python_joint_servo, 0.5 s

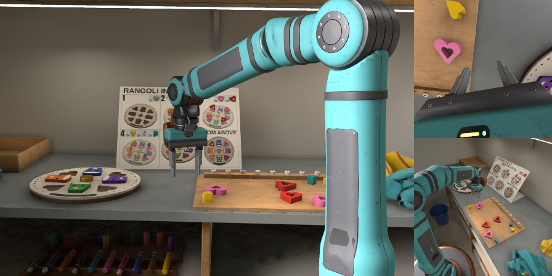R joints -59 -1 111 0 70 14, 351 493 64, 0 1 -100, -71 71 0, 61. Camera -779 -64 404, 90 39 -19, 40 -92 2
arm.servo_j([-1.037, -0.013, 1.933, 0.002, 1.214, 0.251])
arm.gripper.move(0.061)

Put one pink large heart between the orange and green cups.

arm.servo_j([-0.927, -0.107, 2.045, -0.001, 1.197, -0.013])
